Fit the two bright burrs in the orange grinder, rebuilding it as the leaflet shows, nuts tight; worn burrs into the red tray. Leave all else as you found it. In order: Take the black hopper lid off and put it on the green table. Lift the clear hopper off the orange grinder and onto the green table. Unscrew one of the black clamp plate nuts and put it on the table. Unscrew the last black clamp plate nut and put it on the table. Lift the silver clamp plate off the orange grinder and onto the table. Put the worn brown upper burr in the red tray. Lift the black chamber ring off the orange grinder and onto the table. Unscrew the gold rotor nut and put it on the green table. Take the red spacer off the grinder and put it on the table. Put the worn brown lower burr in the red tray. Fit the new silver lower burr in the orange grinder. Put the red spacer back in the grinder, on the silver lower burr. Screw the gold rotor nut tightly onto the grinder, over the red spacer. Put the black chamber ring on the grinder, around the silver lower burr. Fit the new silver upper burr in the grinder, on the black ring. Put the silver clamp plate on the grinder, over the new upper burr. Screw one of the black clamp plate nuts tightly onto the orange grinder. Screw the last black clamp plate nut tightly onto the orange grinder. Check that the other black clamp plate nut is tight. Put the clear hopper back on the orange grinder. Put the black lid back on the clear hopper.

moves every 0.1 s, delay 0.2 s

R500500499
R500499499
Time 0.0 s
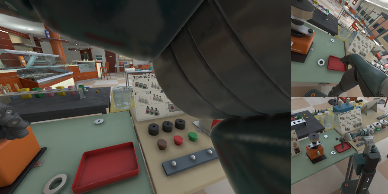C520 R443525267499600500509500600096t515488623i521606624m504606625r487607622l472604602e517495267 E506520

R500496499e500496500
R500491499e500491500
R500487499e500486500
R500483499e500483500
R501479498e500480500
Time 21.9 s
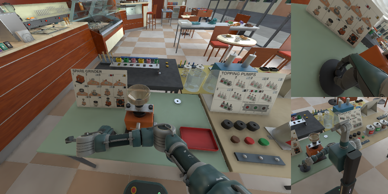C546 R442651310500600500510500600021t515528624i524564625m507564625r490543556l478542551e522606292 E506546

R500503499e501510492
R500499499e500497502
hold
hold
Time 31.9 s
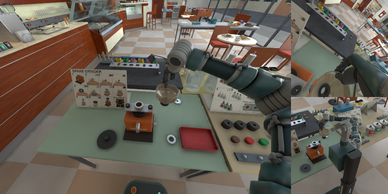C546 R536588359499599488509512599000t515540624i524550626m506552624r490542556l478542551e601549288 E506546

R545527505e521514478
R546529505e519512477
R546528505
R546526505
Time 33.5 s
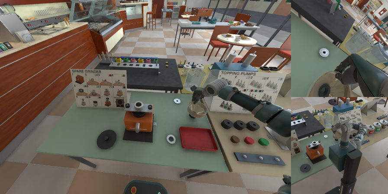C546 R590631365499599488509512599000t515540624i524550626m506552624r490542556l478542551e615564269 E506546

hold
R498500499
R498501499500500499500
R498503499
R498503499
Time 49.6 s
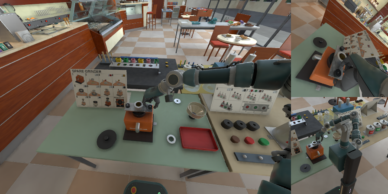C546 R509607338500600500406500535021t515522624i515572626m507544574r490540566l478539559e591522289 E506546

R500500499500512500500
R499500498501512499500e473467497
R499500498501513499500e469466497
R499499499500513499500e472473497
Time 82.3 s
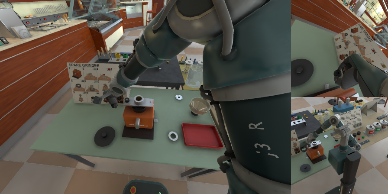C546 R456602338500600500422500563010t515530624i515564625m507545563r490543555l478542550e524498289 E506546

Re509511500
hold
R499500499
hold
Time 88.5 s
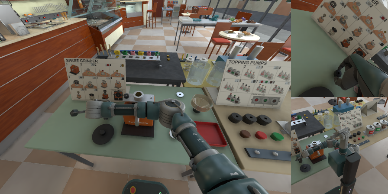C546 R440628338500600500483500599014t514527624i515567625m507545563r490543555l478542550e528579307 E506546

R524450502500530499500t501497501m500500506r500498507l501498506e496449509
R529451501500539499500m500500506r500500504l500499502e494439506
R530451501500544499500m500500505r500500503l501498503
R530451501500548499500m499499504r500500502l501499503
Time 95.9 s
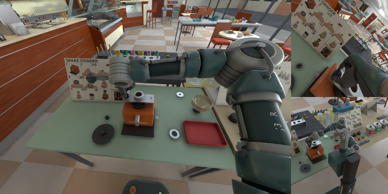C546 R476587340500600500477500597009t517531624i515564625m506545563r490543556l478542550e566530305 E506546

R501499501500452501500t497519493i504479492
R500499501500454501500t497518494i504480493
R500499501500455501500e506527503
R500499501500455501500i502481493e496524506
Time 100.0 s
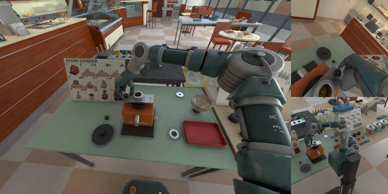C546 R476587341501600500400501497021t515522624i515572626m506543574r490541564l478540558e569530304 E506546

R500501499501544500500l501500501e477432471
R500501499500542499500
R499500498500542499500l501499501e429425455
R500500499501541500500e417437451
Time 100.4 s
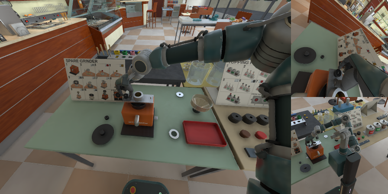C546 R476587340500600500418500557021t515522624i515572626m506543574r490541566l479540559e561503293 E506546

R502499500501540499500e422458455
R502500500501539500500e440480468
R501500501501543499500e458494482
R500500500500550499500e473505499
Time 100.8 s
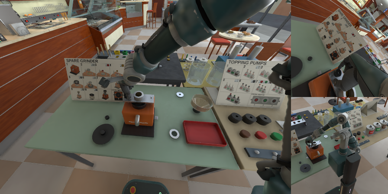C546 R477587341500600500460500592021t515522624i515572626m506543574r490541566l479539560e533485276 E506546

R499500499500556500500e484515516
R498500498501558500500m500500501e490524529
R498500498501558499500e491533537
R498500498500558499500e492542541
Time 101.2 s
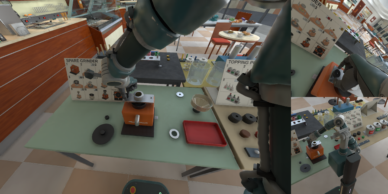C546 R477587341499600501533500595021t515522624i515572626m506543574r490541566l479539560e524489279 E506546

R498500497499558500500e493550543
R498500497499558500500e494556542
R499500497499553500500e494554535
R499500497499542500500e495546525
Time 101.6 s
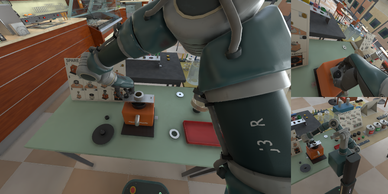C546 R476586341500600501591500541021t515522624i515572626m506543574r490541566l479539560e522507295 E506546

R500500497499529500500e497533516
R501500498499519500500e499523510
R501500499499511500500
hold
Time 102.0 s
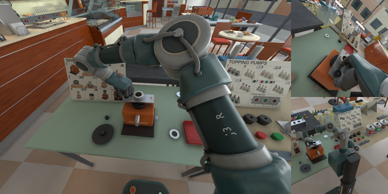C546 R476586340500600501600500496021t515522624i515572626m506543574r490541566l479539560e520521302 E506546

hold
hold
hold
R500501499t500505500i500493500e502505503
Rt500511500i500488500e503507504
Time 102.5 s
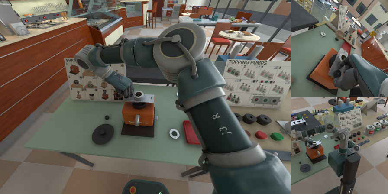C546 R476586340500600500600500492021t515522624i515572626m506543574r490541566l479539560e520522303 E506546

Rt500511500i500488500
Rt500504500
Rt501502499i501493498
R500500499500498500500t501510497i502487496m500500498r500500498l500500498
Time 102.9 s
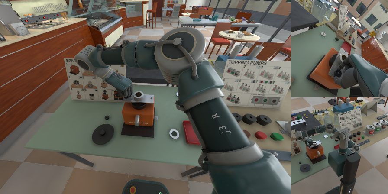C546 R476587340500600500600500492010t515528625i515565627m506543574r490541566l479539560e521524304 E506546

R500501499500488500500t502517495i504481493m500500497r500500497e508505504
R500500499500476500500t502519494i504480493l501500497e517508507
R500500499500461500500t502520494i504479492m500500497r500500497l501501497e528509509
R500500499500449501500m500500497r500500497e537510510
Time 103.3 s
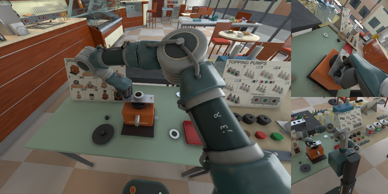C546 R477587340500600500600500509009t515529624i517563626m507543572r490540564l479539558e524525305 E506546

R500500499500443501500m500500497l500500498
R500500499500442501500i501480493m500500497r500500497l500500498e546502504
R499500499500442500500
R499500499500442500500t502519494m500500497r500500497l500501498e553511501
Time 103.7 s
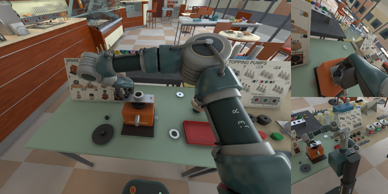C546 R477587341500600500566500575009t515529624i517562626m507543568r490540561l479539555e540527308 E506546

R500500498500442501500
R500500498500443501500t501520494m500500497r500501498l500501498
R500500498500443501500e550517492
R500500498500444500500
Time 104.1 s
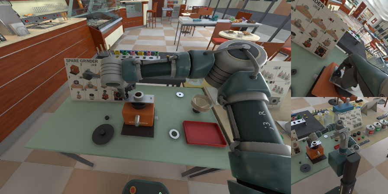C546 R476587341500600500491500600009t517529624i515563626m507543565r490541558l479540553e561532307 E506546

R500500499499448501500t500518494i504479492m500501498r499501499l500501499
R500500499499452501500
R500500499499453501500
R499500499499454501500i503478492m500501500r500501499
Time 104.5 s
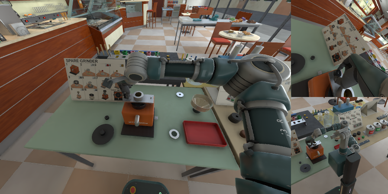C546 R477587340501600501426500567009t517530624i516564626m507544563r490542557l478542551e575540304 E506546

R499499499499454501500e494520505
R499499499499451500500
R499499499499448500500
R499499500499446500500
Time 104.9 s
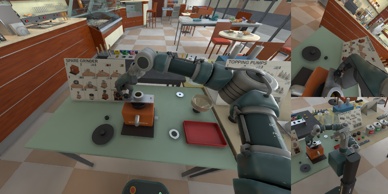C546 R477587341500600501400500507009t516530624i515564626m507545563r490542556l478542551e573548306 E506546

R499499500499444500500
R499499499499442500500
R499499499499441499500
R499499499500441499500
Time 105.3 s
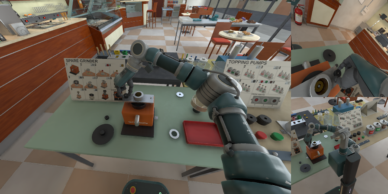C546 R477587341499600501424500435009t517530624i515564626m507545563r490543556l478542551e555555311 E506546

R499500499500442499500t499517494r500501500
R500500499500448499500e448452492
R500500499500457499500e454439488
R501499500501461499500e455442482
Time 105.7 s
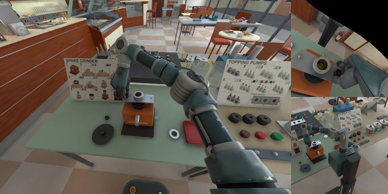C546 R476587340499600500492499400010t517529624i516563626m507545563r490543556l478542551e533548311 E506546

R500499500501464499500e455458480
R500500500500468499500e462473481
R501500500500474499500
R500500500500481500500e485493492
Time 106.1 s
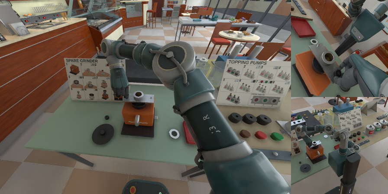C546 R477587340500600500542500409010t516529624i515563626m507545563r490543556l478542551e517529305 E506546

R500500500501489500500
R500500500501495500500
hold
hold
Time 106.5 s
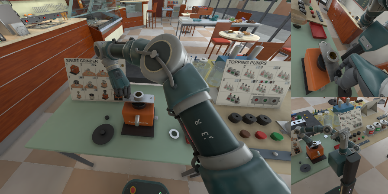C546 R477587340500600500558500418010t515529624i515563626m507545563r490543556l478542551e514526302 E506546

R500500499501501499500t500515496i503483495
R500500499501504499500t500506499i501493499
R500500500500513500500t500499500i500501500
R500500500500524500500e513512508
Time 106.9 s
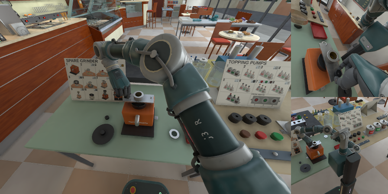C546 R477587340500600500557500418010t515529624i516564626m507545563r490543556l478542551e514526302 E506546

R500500499501538500500t501498500i500501499e529518516
R500500498501550500500t501498500i500501499e547519518
R501499499500557500500t501495500i500504499m500500501r500499501l500500501e559521517
R501499499500558501500t500493500i499508499m500499505r500498503l501498503e565520513
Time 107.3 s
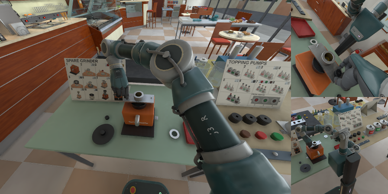C546 R477587340501600501512501401014t515527624i516567626m507545563r490543556l478542551e525532307 E506546

R500499499500558501500t500495500i499507500m500500506r500499503l501497504e568520507
R500498498500558500500i500503500m500500506r500498506l500499503e567516500
R499498498500559500500i500499500m500500506r500500504l500499502
R499499498501559500500r500500504l500500502
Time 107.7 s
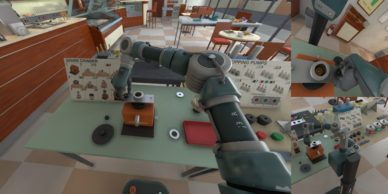C546 R477587340501600500435501424023t515521624i515574625m507545569r490541560l479539555e550539310 E506546

R499499498501558501500m499499504r500500502
R499500498501557501500m499500502r500500502l500500502e535463479
R500500498501552500500m500500501r500500502
R499500498501547500500r500500502l500500502
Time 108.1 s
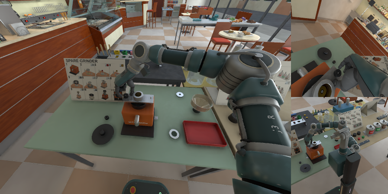C546 R476587341501600500400501495022t515521624i515572625m506544574r490541564l478539557e569531304 E506546

R499502499501544500500e480435473
R499501499501542500500r500499501l501500502
R500500499500541499500e438427459
R501500499500540499500e424438455
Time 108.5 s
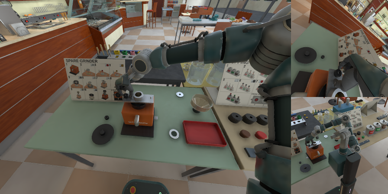C546 R476587340500600500417500555022t515521624i515572625m507544574r490541566l478539559e562505293 E506546

R502500500501539499500e427456458
R501500500501539500500e442476469
R501500500501541500500e460492484
R500500500501549499500e474504500
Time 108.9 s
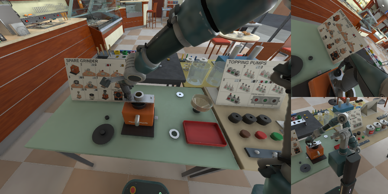C546 R477587341500600500457500590022t515521624i515572625m507544574r490540566l479539560e536486278 E506546

R499500500501555499500e484515516
R497500499500558500500e488525528
R498499498500558500500e489534535
R498499497500558500500e489542539
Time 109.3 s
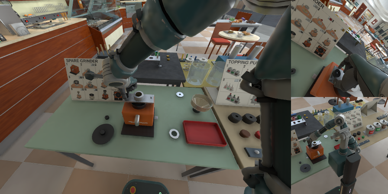C546 R477587341500600501529500596022t515521624i515572625m507544574r490540566l479539560e528490282 E506546

R498500497500558500500e490550541
R498500497499558500500e490557540
R499500498499554499500e491558535
R499501498499544499500e492550525
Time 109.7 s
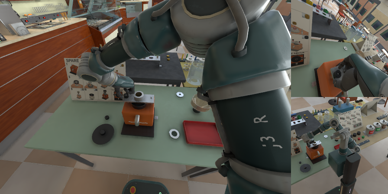C546 R476586341499600501589500545022t515521624i515572625m507544574r490540566l479539560e524508297 E506546

R500501498499532500500e495537516
R500500497499521500500
R501500498499512500500e499515506
hold
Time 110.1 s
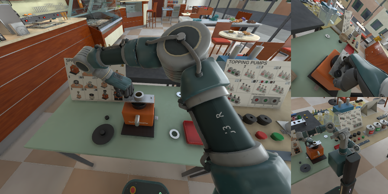C546 R476586340500600501600500497022t515521624i515572625m507544574r490540566l479539560e521523303 E506546

hold
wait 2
Rt500504500i500496500
Rt500509500i500491500
Rt500511500i500489500
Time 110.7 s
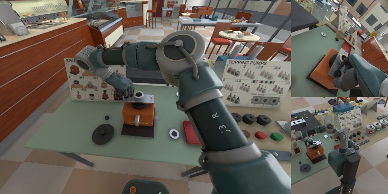C546 R477587340500600500600500493022t515521624i515572625m507544574r490540566l479539560e521525304 E506546

Rt500507500
Rt501503499i501497499r500500499l500500499
Rt501509497i502490496m500500497r500500497l500500498
Rt502516495i503484494l500500497
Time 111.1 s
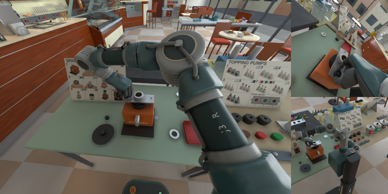C546 R477587340500600500600500493012t515528624i515565626m507544574r490540566l479539559e521525304 E506546

Rt501516495m500500497r500500497
R500499499500496500500t501517495i502483495m500500497r500500497l501501497
R500499499500486500500m500500497r500500497e511504503
R500499499500471500500m500500497r500500497l501501498e520508507
R500500499500456501500m500500497r500500497l500500498
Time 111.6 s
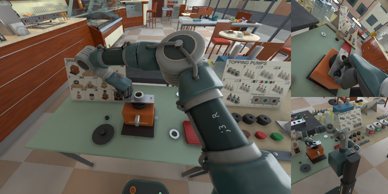C546 R477587340500600500600500497010t515529624i515564625m507544570r490540562l479540556e523526305 E506546

R500499499500447501500e537503507
R501499498500443501500m500500497r500501497l500500498
R501500499500442500500e548504504
R500499498500442500500m500500497l500501498
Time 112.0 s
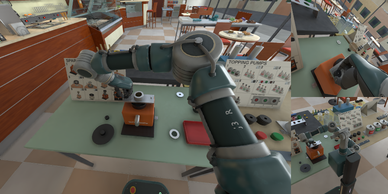C546 R477587341500600500583500556010t515529624i515564625m507544567r491540559l479540553e537527308 E506546

R500500499500442501500e554512500
R500500499500442501500m500501498r499501499
R500500498500443501500
R500500498499444500500e548518492
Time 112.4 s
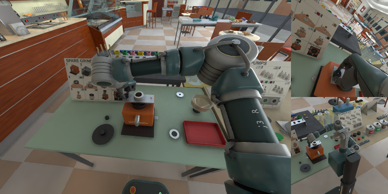C546 R477587340500600500515500599010t516529624i515564625m507544563r491541557l479541551e558530308 E506546

R500500499499445501500i503483494r500502499l500501500
R500500499499449501500
R500499499499452501500
R499499499499453501500e509522500
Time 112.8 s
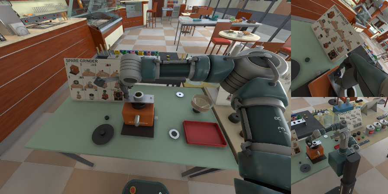C546 R477587340501600500440500580010t516530624i515564625m507545563r490543556l478542551e574538305 E506546

R499499499499454501500
R499499499499453501500e491520506
R499499499499451501500
R499499499499448501500
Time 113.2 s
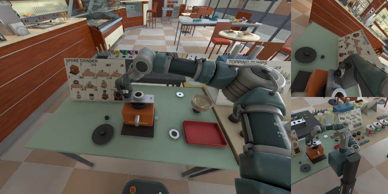C546 R477587340501600501404501527010t516530624i515565625m507545563r490543556l478542551e574546305 E506546

R499499499499445500500
R499499499500443500500
R499499499500442500500
R499499499500441500500
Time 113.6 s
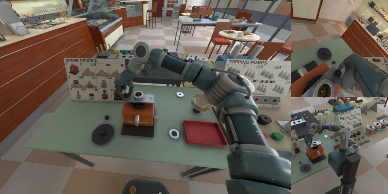C546 R477587340500600501411500455010t515530624i515565625m507545563r490543556l478542551e559554310 E506546

R499499498500441499500
R499499498500443499500e441464496
R499500498500451499500e449447491
R500499499501459499500e454446486
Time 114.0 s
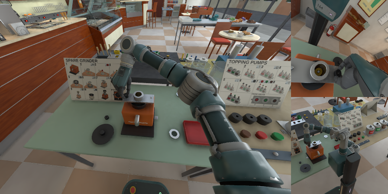C546 R477587340499600500472499404010t515529624i515564625m507545563r490543556l478542551e536549312 E506546

R500500499501464499500e456457482
R501500499501467499500e461467482
R501500500501469500500e468477484
R501500500500476500500t499517495
